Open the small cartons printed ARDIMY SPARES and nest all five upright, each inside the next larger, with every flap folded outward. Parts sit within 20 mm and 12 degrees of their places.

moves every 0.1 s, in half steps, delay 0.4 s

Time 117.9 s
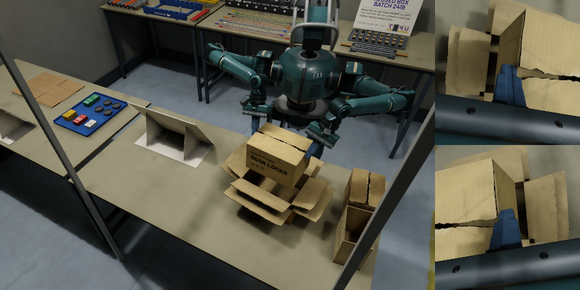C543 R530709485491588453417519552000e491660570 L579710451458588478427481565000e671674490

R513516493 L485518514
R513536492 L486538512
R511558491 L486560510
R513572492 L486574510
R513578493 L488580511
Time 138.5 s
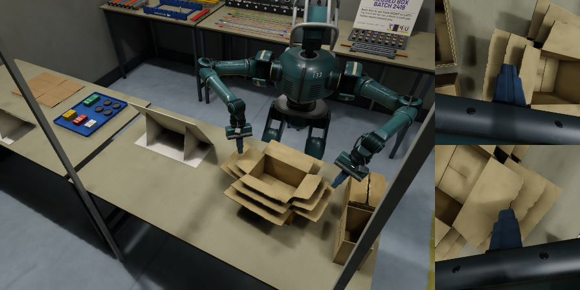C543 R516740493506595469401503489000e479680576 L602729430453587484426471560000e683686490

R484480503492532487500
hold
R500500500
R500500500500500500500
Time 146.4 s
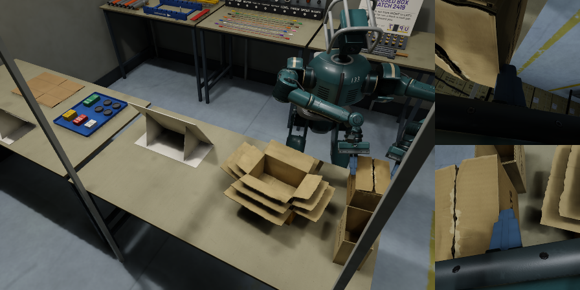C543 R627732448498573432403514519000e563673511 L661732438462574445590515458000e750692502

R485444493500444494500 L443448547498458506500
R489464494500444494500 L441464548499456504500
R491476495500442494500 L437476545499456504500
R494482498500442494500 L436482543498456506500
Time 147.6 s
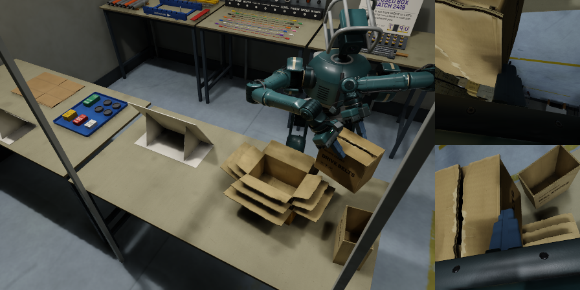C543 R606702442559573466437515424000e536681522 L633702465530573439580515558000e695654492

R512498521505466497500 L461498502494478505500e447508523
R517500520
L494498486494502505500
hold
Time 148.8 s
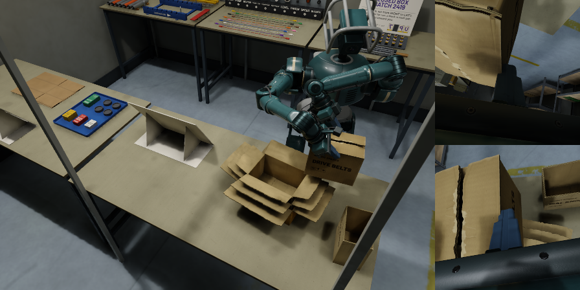C543 R602702443568573494475515404000e546685515 L616702474553573458548515586000e661650506

B504494485
B504494484
B504493483
B504493484
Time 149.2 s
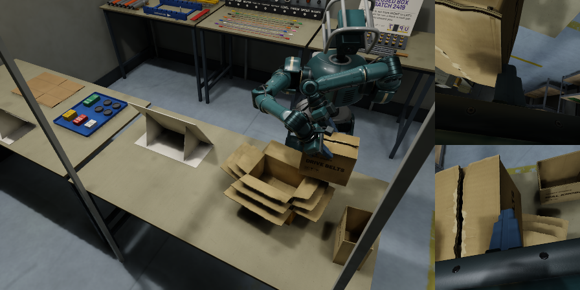C543 R595702444568573492472515405000e542685517 L610702474552573456551515585000e657650505

B504494484
B504494485
B504494486
B504495487
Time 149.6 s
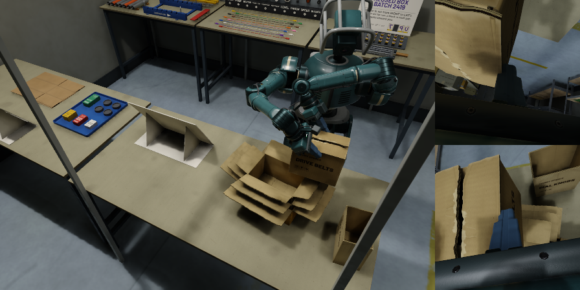C543 R585702445567573488467515407000e536685521 L602702475549573453555515582000e650650503

B503496488
B502496491
B501497493
B501498496
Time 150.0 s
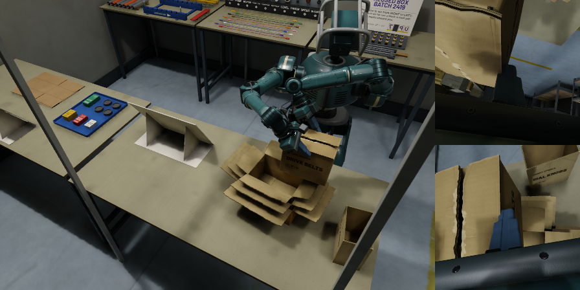C543 R576702447567573485463515408000e530685525 L594702476547573451559515580000e643650502

B501499498
B501499498
B501499496
B501498494
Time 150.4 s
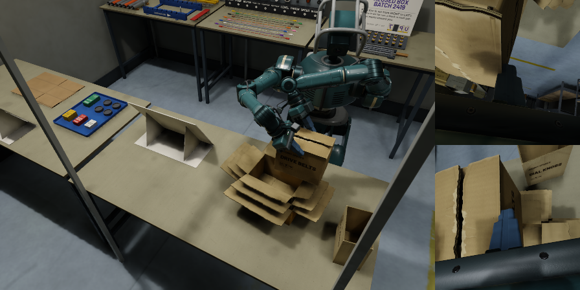C543 R570702448566573484461515409000e526685528 L589702477546573450561515578000e639650501

B502496491
B503495488
B504494486
B504494485
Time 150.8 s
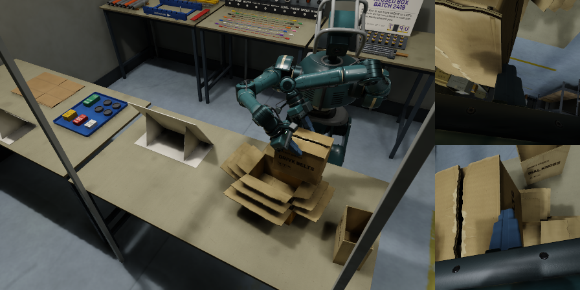C543 R569702448566573483460515410000e525685528 L588702477545573450562515577000e637650501

B504494485
B504494484
B504493484
B504493485
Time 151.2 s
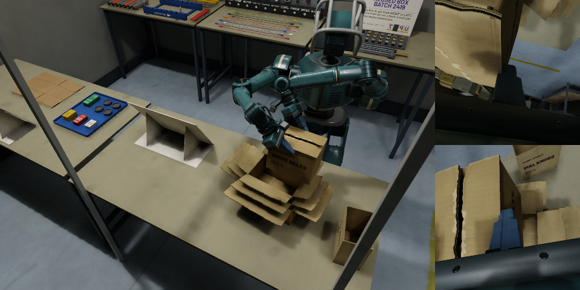C543 R561702450565573480456515411000e521685532 L582702478544573448564515575000e632650500

B504494487
B503496488
B502497490
B501497493
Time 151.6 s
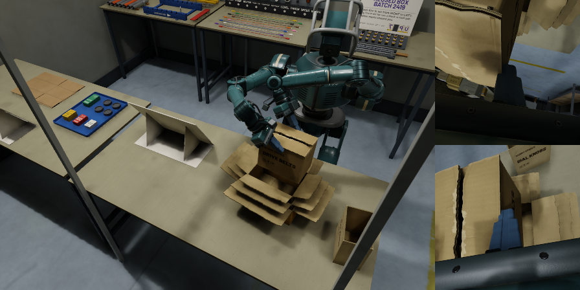C543 R552702453564573477452515414000e516685536 L573702480541573446568515572000e625650500

B501498496
hold
hold
hold
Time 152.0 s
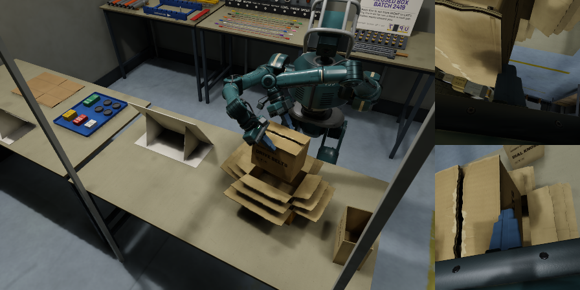C543 R545702456564573475449515415000e512685540 L568702482539573444570515569000e620650499

hold
hold
hold
R525518508503488497500 L499516485496502505500
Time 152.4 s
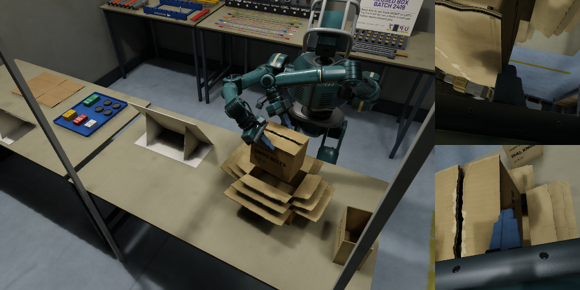C543 R544702456563573475449515416000e511685541 L567702482539573444571515569000e619650499

R531538501503486497500 L503538484496498505500
R533560496503486497500 L508560482497496503500
R531574495503486497500 L507572483497496503500
R521582498 L502578486
R513584504 L495580488
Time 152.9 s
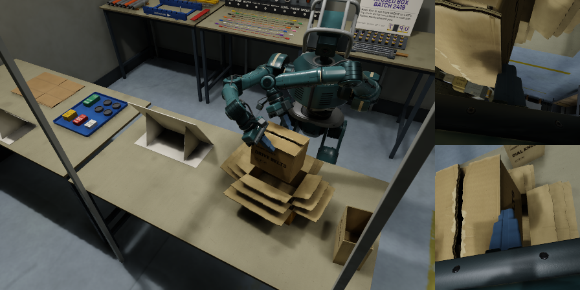C543 R545705456564573476451515414000e511686541 L568705482539573444570516570000e619650499

R508582507 L491582489
R508582509 L490582491
R508584507 L491580489
R508582507 L491578489
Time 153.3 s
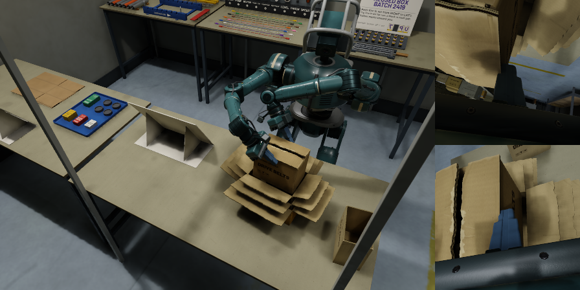C543 R548721453565573479455516412000e513693538 L570721480541573446568516572000e617656495

R508574507 L491570489
R508564509 L493560489e487546488
R510548507 L493544489e492540487
R512534508 L495530490
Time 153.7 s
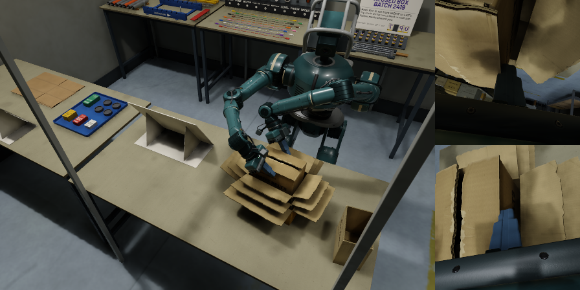C543 R548739453565573479455516412000e512703539 L569739480541573446568516572000e612665492

R513520511 L496518492
hold
hold
hold
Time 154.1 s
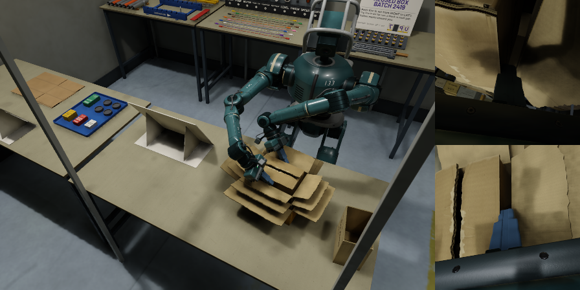C543 R547750452565573479455515412000e513709539 L569750480541573445567517572000e609674490

R506514500503496499500 L503504499502500501500
R499510489501498498500 L509498505
R489500482502502501500 L511480506500504500500
R479490481506504502500 L510460509502508501500
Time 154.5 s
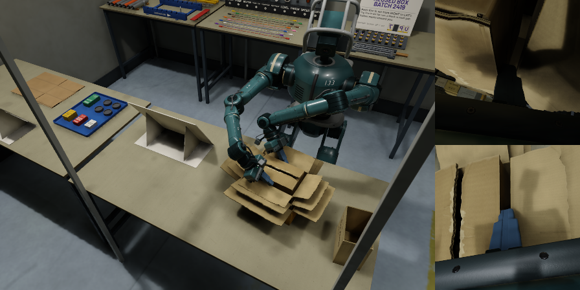C543 R547750452565573479455515412000e513710539 L568752480540573444568517571000e609675490

R477466486 L512442508509506505500
R488446498501500503500 L514434490517502514500
R488452525499504508500 L518456470531500527500
R484468556498506512500 L520480452542498539500
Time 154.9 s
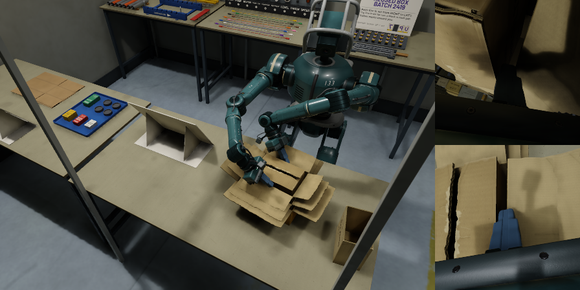C543 R545750450566573479454516413000e515710536 L570749481539573444569517570000e610673490

R482486576498508514500 L520494443551498545500
R481494586497508516500e427484597 L523500442554498547500
R482498591497508516500e439478594 L524502438554498547500
R482500589497508516500 L524500438554498549500
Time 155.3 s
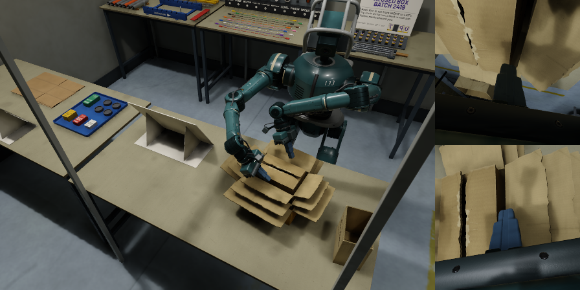C543 R542741453562575478451515414000e514704537 L573738477525587457568516572000e623664482

R482508584497508516500 L523502440554500547500
R483516579498508514500 L521508440553500546500
R487528553499504508500 L518524451541498536500
R493542527499502504500 L515542467526498523500
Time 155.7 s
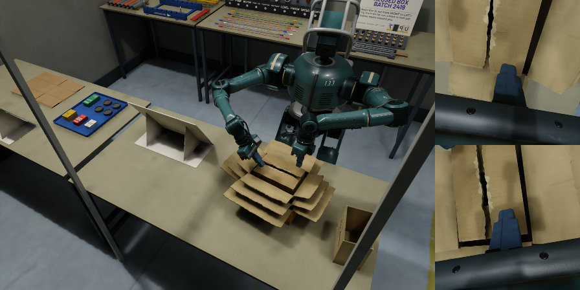C543 R538739472551582473444507417000e498700557 L578738463491600497562508578000e654672466

R497546510 L507548485512500510500
R497540503 L502546494e501520498
R497524501 L501528498500500500500e496506499
hold
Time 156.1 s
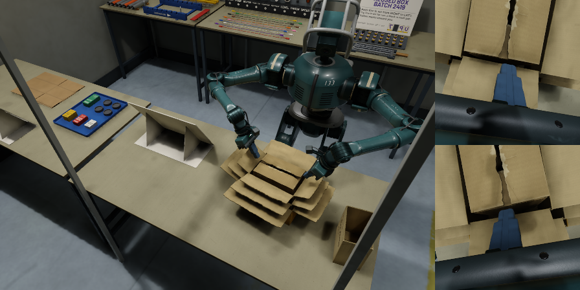C543 R535744485542585469440500420000e491699574 L583741452461587529560500580000e674689461

hold
R500498500
L502502501
hold
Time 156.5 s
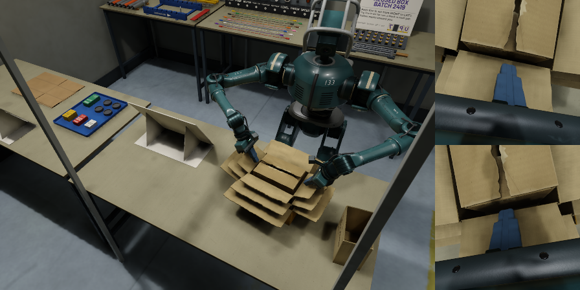C543 R535751486542585468440500420000e491702575 L584749450459585532560499580000e676695461

hold
R502500501 L499500502
R515496499502498501500 L495504517500498500500
R530490497502496501500 L489508534499496502500
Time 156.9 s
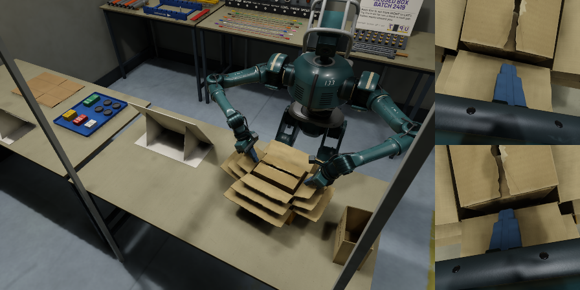C543 R535751486542585468440500420000e491703576 L584749451459585532560499580000e676695461

R528492496500496500500 L488506530497496501500
R516496497 L491502514
R510498495 L491498510
R508498494 L491498508
R508496496 L492496506
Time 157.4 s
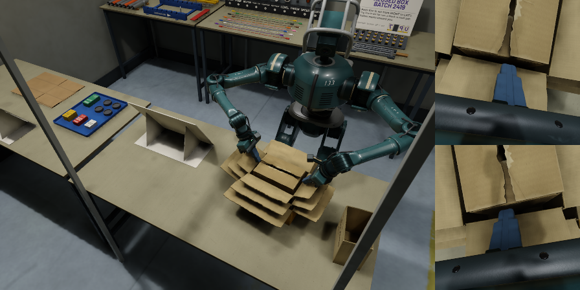C543 R538750486542585470441501419000e491702574 L582750454458585531559500581000e676695461

R507494498 L492492506
R505494497 L494490505
R503492497 L494490505
R503490497 L495490503502500501500
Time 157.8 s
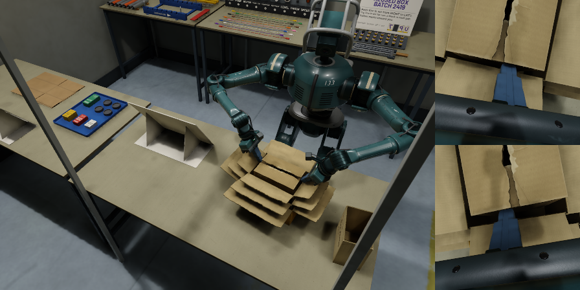C543 R539750486542586470442500419000e491702573 L582751456458586529558500581000e677694461

R506490495 L495490503
L495492503
R505496497
hold
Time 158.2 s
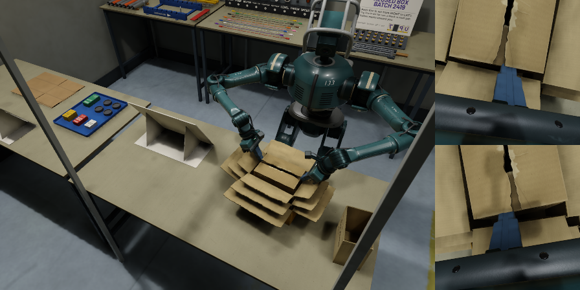C543 R540748485543585470442500419000e492701572 L581749457458586530559500581000e676694461

hold
R511484499506500494500 L496488511508502496500
R516470503512500489500 L496474518513502492500
R517466505512500489500 L496468520515500492500
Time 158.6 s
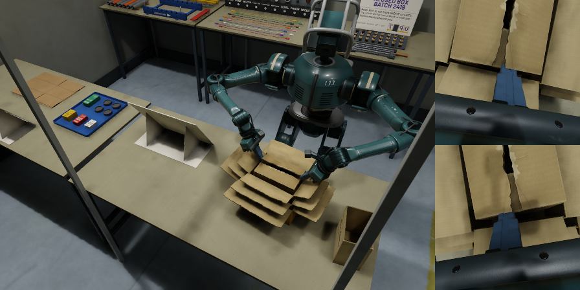C543 R540747485542586470442500419000e492701572 L581747456458586530558500581000e676694461

R518468508510500488500 L499468523515500492500
R520472509509500490500 L501470523511502493500
R520478510507500492500 L502476521509502497500
R520482510506500494500 L503480522509500497500
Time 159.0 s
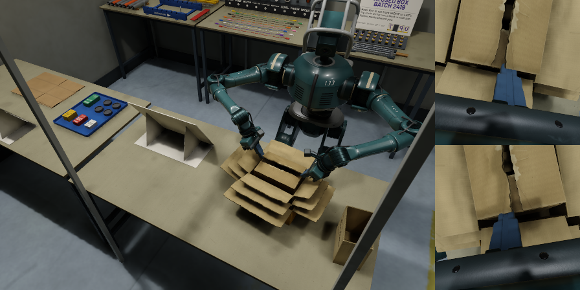C543 R541743486546585475442508419000e492700571 L581744458462585535558493581000e674693461

R519486512506500494500 L505484525510500495500
R522490515509500490500 L506490527511500493500
R522494515509500490500 L508494528513500493500
R525496514511500491500 L505496529513500493500
